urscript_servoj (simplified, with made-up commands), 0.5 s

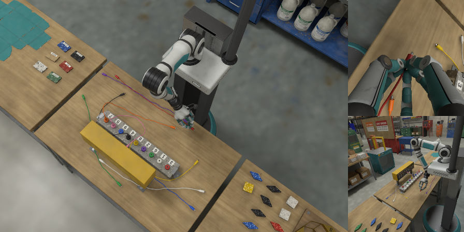R joints -6 68 141 -56 -54 70, 252 190 99, 4 68 -73, 95 -26 -19, 7, tips 0 -11 145, 10 -3 144, 6 9 144, -6 11 145, -11 -5 145. Torso joints 935. Base. Camera 1022 525 1965, -37 -22 -90, -61 79 6
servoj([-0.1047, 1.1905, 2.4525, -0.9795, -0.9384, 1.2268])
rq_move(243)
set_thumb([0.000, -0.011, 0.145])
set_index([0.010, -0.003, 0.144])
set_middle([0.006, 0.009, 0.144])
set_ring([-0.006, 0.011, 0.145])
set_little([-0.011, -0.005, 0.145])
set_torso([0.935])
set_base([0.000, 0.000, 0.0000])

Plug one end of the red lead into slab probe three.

servoj([-0.3820, 0.7647, 2.5188, -0.7336, -0.5557, 0.9976])
rq_move(255)
set_thumb([0.000, -0.006, 0.142])
set_index([0.005, -0.001, 0.141])
set_middle([0.003, 0.004, 0.141])
set_ring([-0.004, 0.004, 0.141])
set_little([-0.004, -0.001, 0.141])
